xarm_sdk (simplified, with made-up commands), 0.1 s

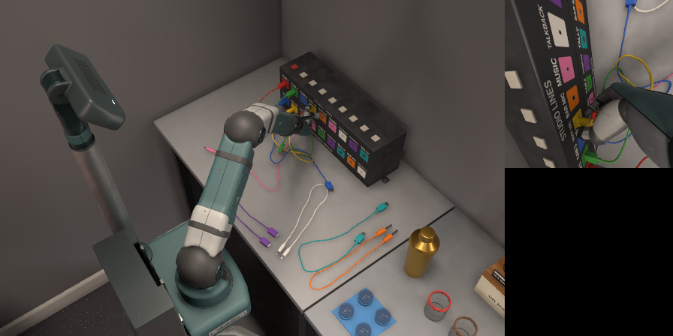R 687 406 136, 77 63 -10, 0 -17 -99, 15, tips 15 25 124, 15 68 125, 6 43 74. Base. Camera -115 -640 1497, 29 55 -78, 84 -53 -6
arm.set_servo_cartesian([687.0, 406.1, 136.2, -96.1, -7.4, -49.6])
arm.set_gripper_position(137)
arm.move_thumb(15.4, 25.1, 124.1)
arm.move_index(15.2, 67.6, 125.1)
arm.move_middle(6.3, 43.4, 73.6)
base.move(0.0, 0.0, 0.0)

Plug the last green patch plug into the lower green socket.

arm.set_servo_cartesian([674.8, 401.5, 138.6, -96.1, -7.4, -49.3])
arm.set_gripper_position(116)
arm.move_thumb(15.3, 27.1, 124.2)
arm.move_index(15.4, 67.2, 125.0)
arm.move_middle(5.7, 43.2, 73.9)
base.move(-0.1, 0.0, 0.0)
